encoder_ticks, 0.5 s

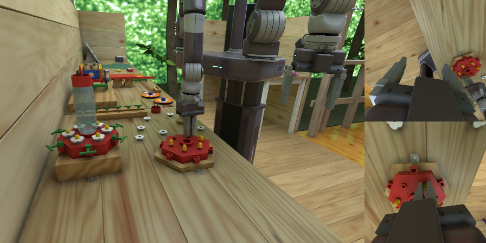R joints -49 35 52 83 -1 10 154, 277 64 68, 0 0 -100, -97 24 0, 10. L joints 53 13 18 125 1 24 -19, 236 424 267, 1 0 -100, 57 -82 0, 94. Torso joints 825. Base. Camera 819 589 405, -64 -67 -37, -73 68 4
1486,2445,2641,2991,2036,2164,3803,10,2655,2192,2252,3467,2055,2322,1832,94,825,0,0,2048

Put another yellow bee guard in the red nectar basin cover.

1485,2447,2642,2990,2035,2162,3805,22,2655,2192,2252,3468,2055,2322,1832,94,825,0,0,2048
